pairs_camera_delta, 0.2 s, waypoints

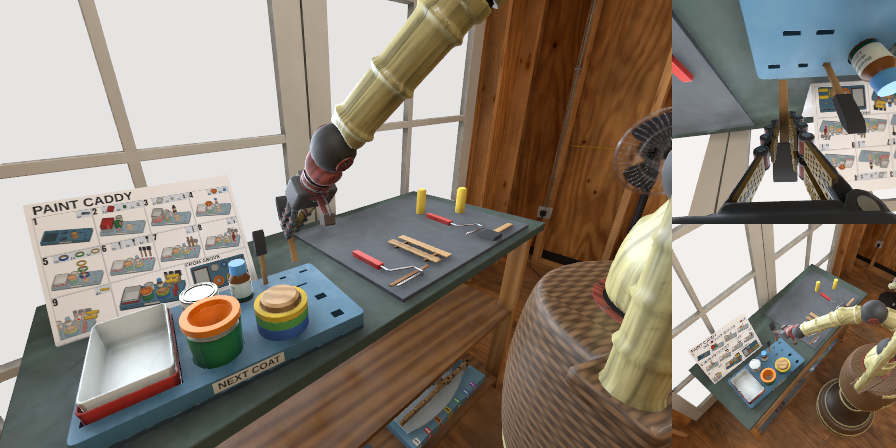R -108 7 738, -37 50 78, -83 19 -52, 14. Base. Camera 1278, -4 -93 -38

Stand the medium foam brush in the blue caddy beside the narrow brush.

position x=-18 y=+18 z=-15 rotation rx=-1.6 ry=-0.2 rz=+4.6 grip=-14
